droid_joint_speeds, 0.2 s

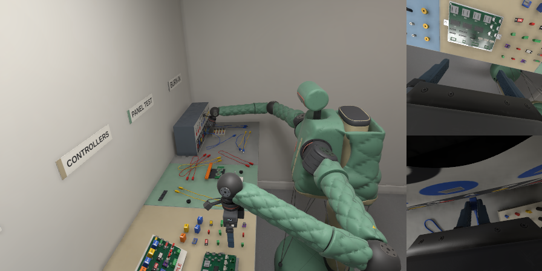R joints 72 73 -71 90 78 -67 17, 837 -651 74, 42 0 -91, 0 -100 0, 15. L joints 116 102 -92 116 -85 113 -165, 455 699 256, 0 0 -100, 0 -100 0, 110. Torso joints 573. Base. Camera 341 1438 987, 23 -89 -40, -97 -20 -10

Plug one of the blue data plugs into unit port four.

[-0.02, -0.04, 0.01, -0.05, -0.03, 0.09, -0.01, 1.00, 0.00, -0.01, -0.01, -0.01, 0.00, 0.00, 0.00, 0.00, 0.000, -0.001, 0.000, 0.00]
